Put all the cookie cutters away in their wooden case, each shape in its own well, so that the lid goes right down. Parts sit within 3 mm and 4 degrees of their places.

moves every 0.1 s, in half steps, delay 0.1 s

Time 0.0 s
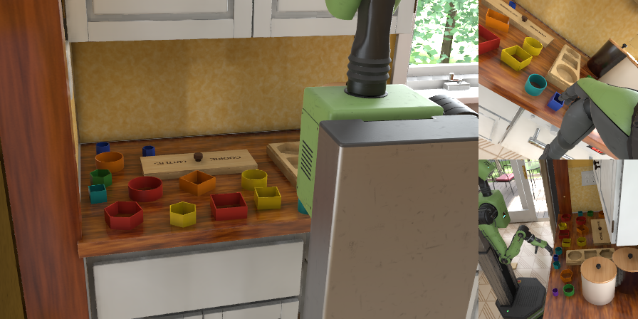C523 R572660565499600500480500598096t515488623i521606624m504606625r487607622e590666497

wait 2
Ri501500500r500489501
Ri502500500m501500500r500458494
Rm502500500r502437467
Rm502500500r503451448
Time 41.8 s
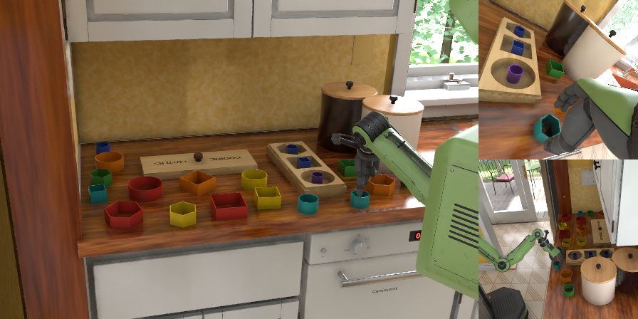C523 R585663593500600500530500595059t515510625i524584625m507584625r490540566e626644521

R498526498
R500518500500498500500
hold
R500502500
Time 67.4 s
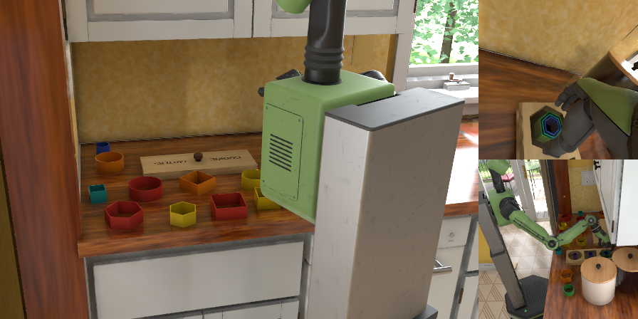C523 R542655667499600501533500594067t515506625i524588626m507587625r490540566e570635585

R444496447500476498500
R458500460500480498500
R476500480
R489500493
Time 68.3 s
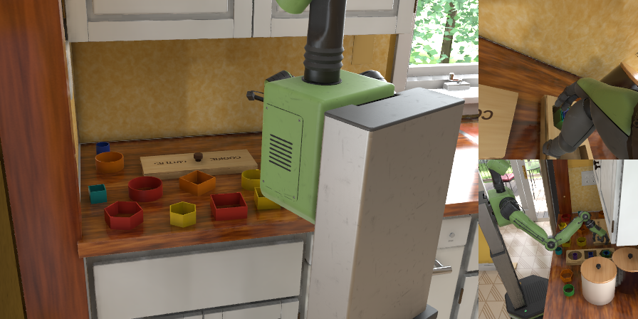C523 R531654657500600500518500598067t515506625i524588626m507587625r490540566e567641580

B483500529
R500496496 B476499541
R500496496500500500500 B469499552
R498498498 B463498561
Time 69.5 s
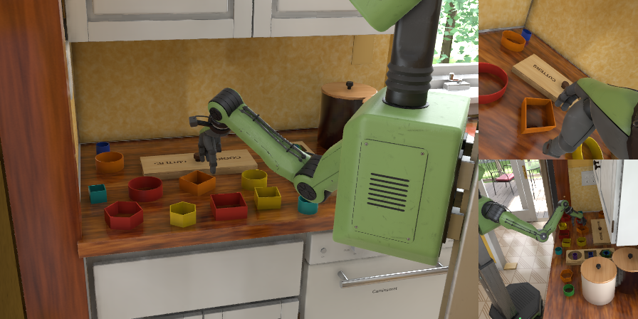C523 R481654603500600500468500595067t515506625i524588626m507587625r490540566e549641553

B460497566
B464498557
B470498549
R500500502 B477499537
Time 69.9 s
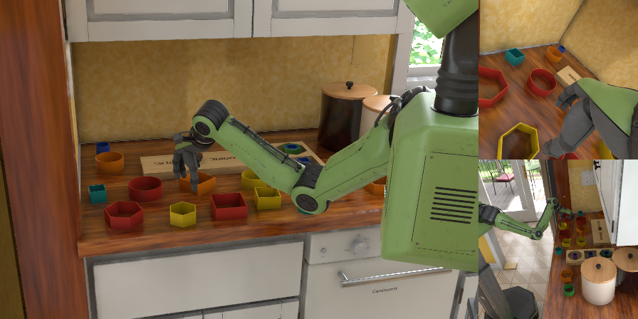C523 R470654576500600500450500587067t515506625i524588626m507587625r490540566e546641540

R498500502500502500500 B484499527
R498502502 B491499514
R498502502
R500502502
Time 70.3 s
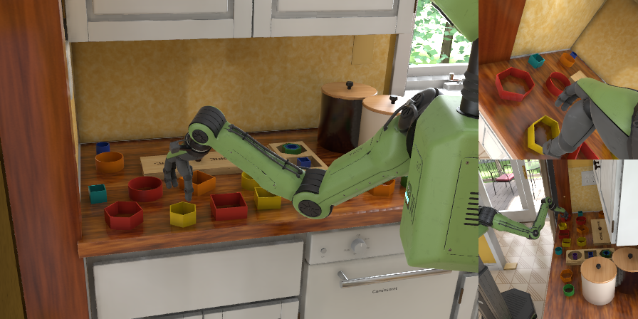C523 R467654564500600500444500583067t515506625i524588626m507587625r490540566e546640535

hold
hold
hold
hold
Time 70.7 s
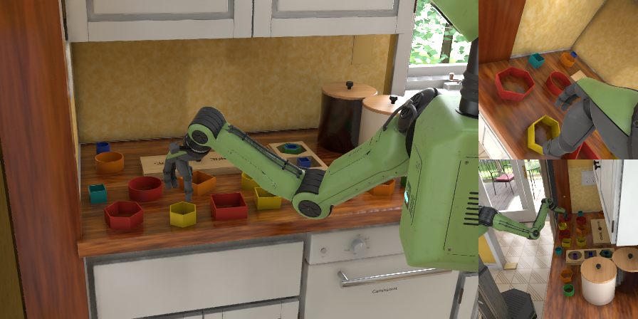C523 R467655565500600500444500583067t515506625i524588626m507587625r490540566e546640535

hold
hold
R504514504500502500500t500494500i500506500m500506500 B500500500
R507530507500504500500
R507542509
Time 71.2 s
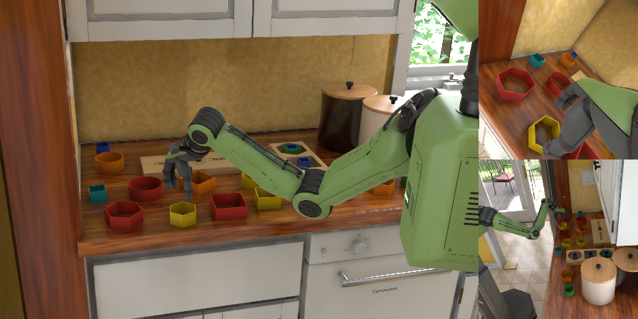C523 R467655565500600500444500583070t515504625i524589626m507589625r490540566e547641535

R505542508
R504538504
R502532500500498500500
R500524498
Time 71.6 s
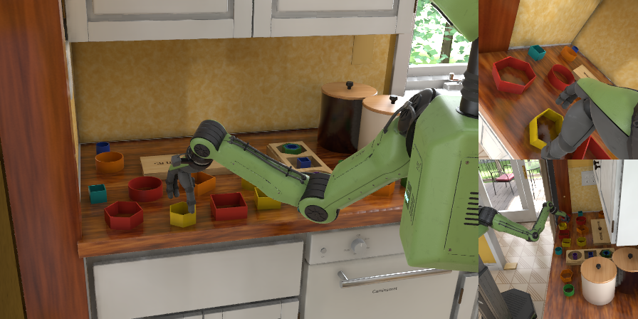C523 R469664566500600500446500584078t515500625i524593626m507593625r490540566e550643535

R500514498
R500506500
R500502500
hold
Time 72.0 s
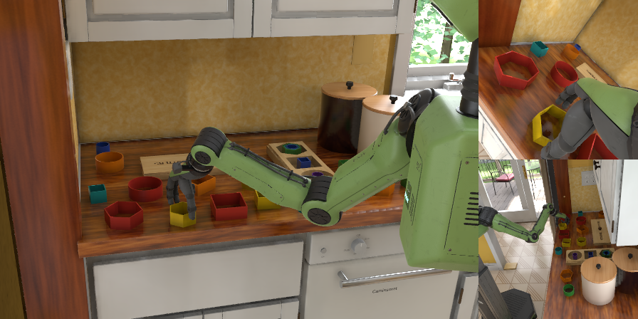C523 R469667566500600500445500583078t515500625i524593626m507593625r490540566e551644534

hold
Rt500504500i500497500m500495500
hold
Ri500497500m500495500
Rt500503500i500497500m500495500
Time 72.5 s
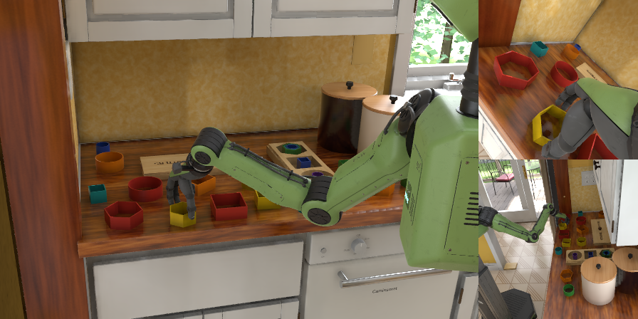C523 R469667566500600500445500583072t515503625i524591626m507589625r490540566e551644534

Rt500504500i500497500m500495500
Ri500497500m500495500
Rt500504500i500497500m500495500
Rt500499500i500497500m499500500
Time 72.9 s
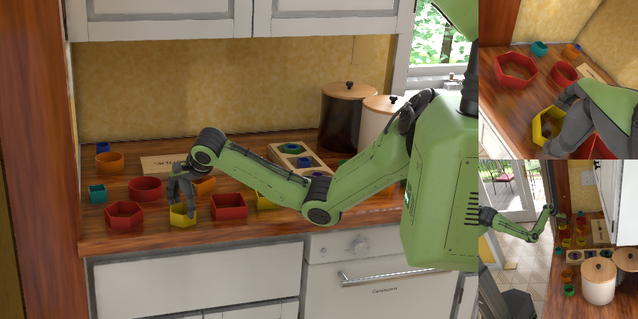C523 R469667566500600500445500583064t515506625i524587626m507584625r490540566e551644534

Ri500496500m500501500
hold
Ri500496500
Ri500496500
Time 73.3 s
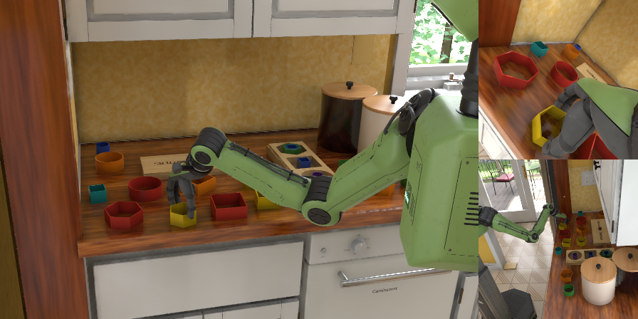C523 R469667566500600500445500583064t515505625i524583626m506584625r490540566e551644534

Ri500496500
Rt500504500i499500500m500498500r500500499
Rt500509500i499498499m500496499r500500497
Rt501513500i499496499m500494499
R500494500t501511500r500500497
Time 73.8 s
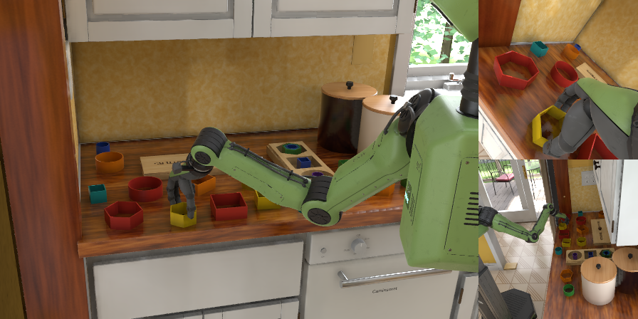C523 R469667566500600500445500583061t515507625i523582625m507583625r490541564e551644534

R500484498t501512499i500493499m500494499r500500497
R500470500r500500497
R500460500500502500500i500493500r500500497
R501454510500506500500t500512500r500501497
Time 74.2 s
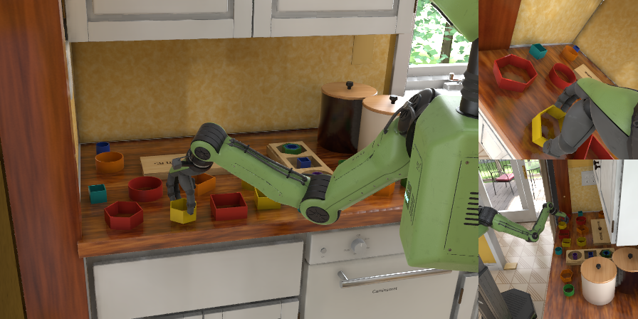C523 R469663566500600500445500584060t515507624i524581625m507582625r490541561e550644535

R505458526500512500500
R507466552500518500500r500501498
R508480574500524500500
R509488590500528500500r500501498
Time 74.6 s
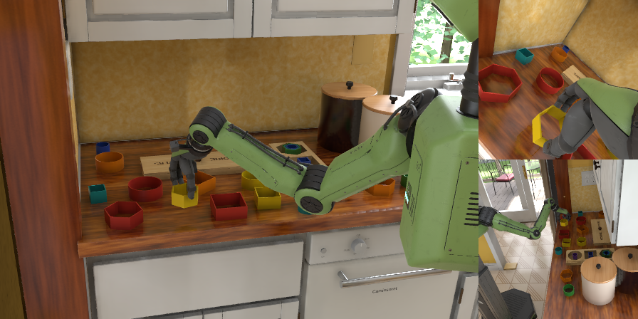C523 R469655573500600500453500589060t515507624i524581625m507582625r490542557e548639538

R511496591500526500500
R512498593502522500500
R513498591502520500500
R513498591502516500500
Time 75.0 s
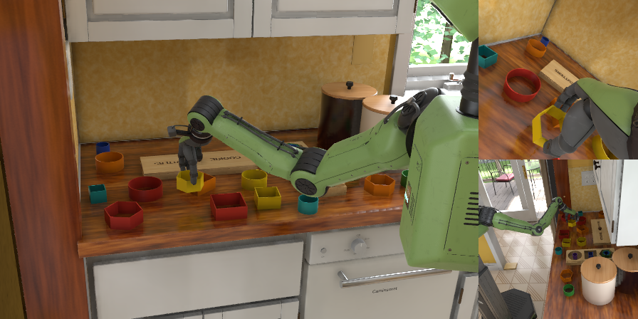C523 R471655592501600500469501595060t515507624i524581625m507582625r490543556e546632544

R513498591502512500500
R510500581500508500500
R508500563
R506500540502502502500
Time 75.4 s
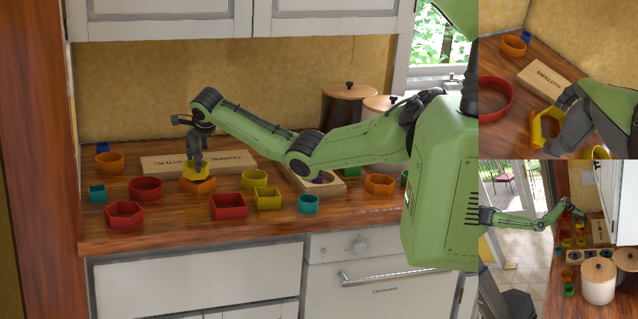C523 R474655609501600499477501597060t515507624i524581625m507582625r490543556e543623549

R504498518
hold
hold
hold
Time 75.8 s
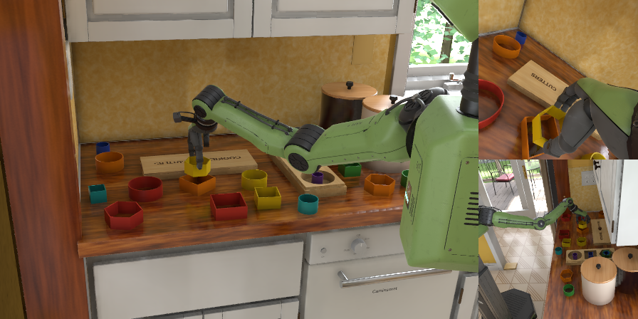C523 R474654613500600500478500597060t515507624i524581625m507582625r490543556e543620551

B502500497
B506500487
B512500472
R500502502t502512500 B519499458
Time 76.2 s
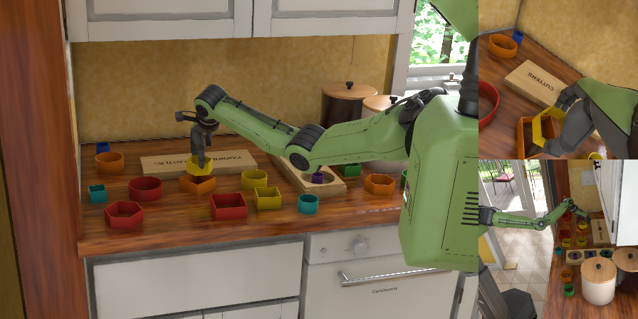C523 R477654616500600500480500598060t515507624i524581625m507582625r490543556e543620551

R500502504 B525499446
R500502504 B530498437
R500500502 B533498429
B535498424
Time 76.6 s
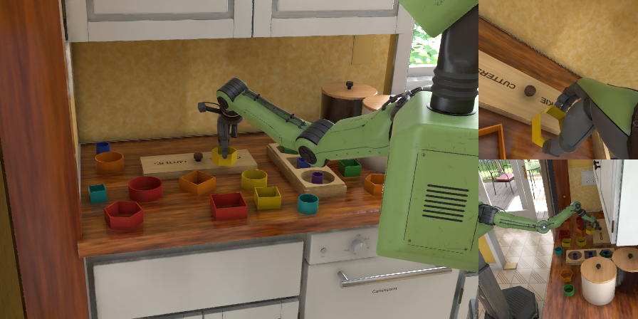C523 R496655637500600500496500600060t516507625i524581625m507582625r490543556e550620561

B536498423
B535498423
B533498427
B529498435
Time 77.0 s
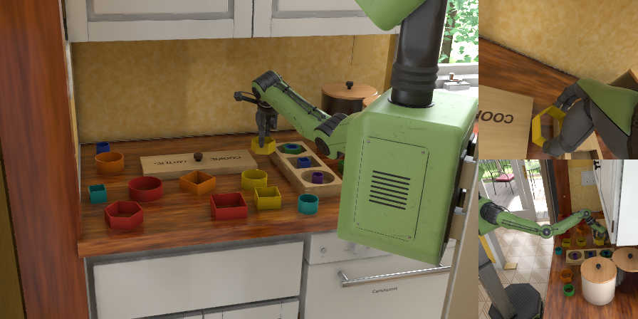C523 R526655658500600500518500598060t516507625i524581625m507582625r490543556e562620573

B525498445
R500498498500500500500t500512499m499495499 B519499457
B513499472
R498498496 B506500487
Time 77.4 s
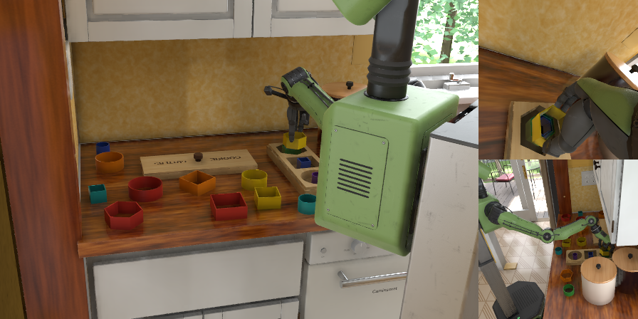C523 R548655669500600500532500595060t516507624i524581625m506582625r490543556e573620580

R497498494
hold
hold
hold
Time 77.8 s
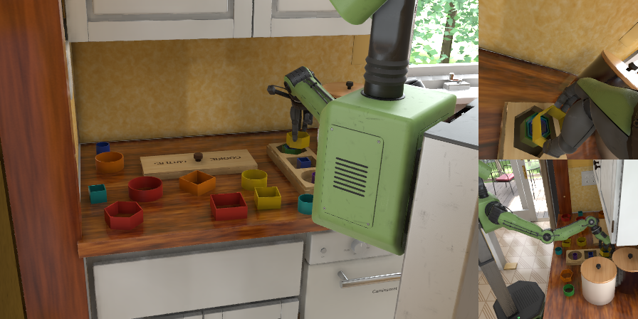C523 R550654669500600500533500594060t515507624i524581625m506582625r490543556e574620580

hold
hold
hold
R484502502502492500500
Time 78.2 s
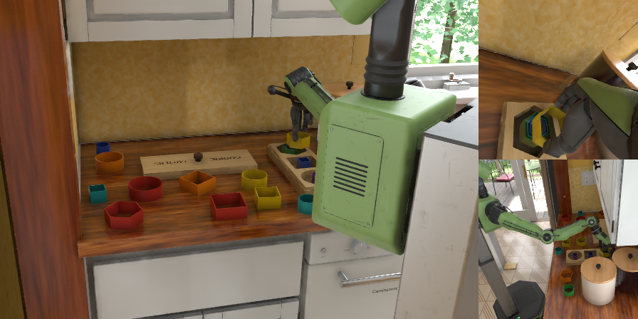C523 R550655670500600500533500594060t515507624i524581625m506582625r490543556e574620580

R469504507502486500500t499512500
R470508505502488502500
R486510503
R498516500
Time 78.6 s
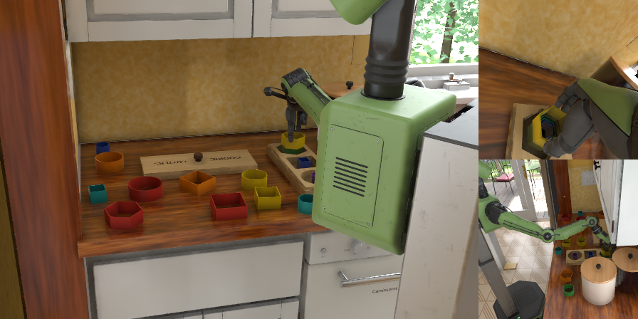C523 R546656671500600501527499596060t514507624i524581625m506582625r490543556e572620580

R500520500
R500522500
R498522500
R500522498
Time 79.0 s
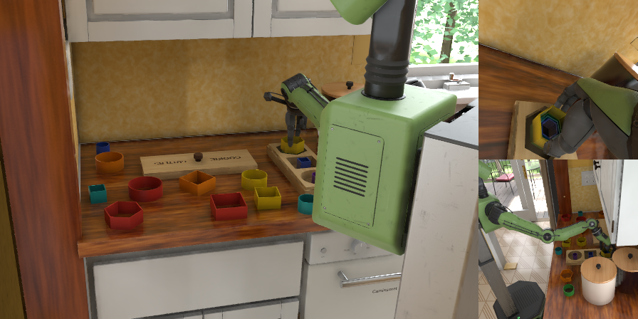C523 R546660671499600501527499596060t514507624i524581625m506582625r490543556e572621580

R500520498
R500516500500500500500
R500510500
R498504500
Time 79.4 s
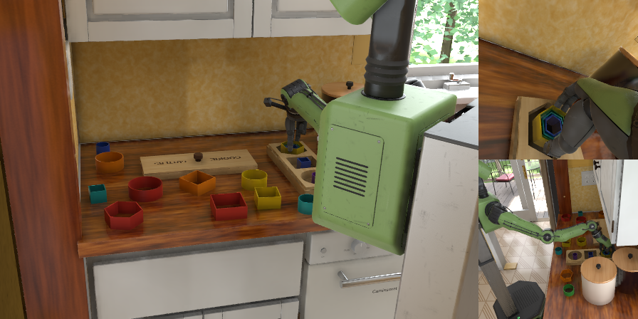C523 R546664671499600501527499596060t514507624i524581625m506582625r490543556e572622579

R498502500500500500500
R500500500t502512500m500495500
hold
hold
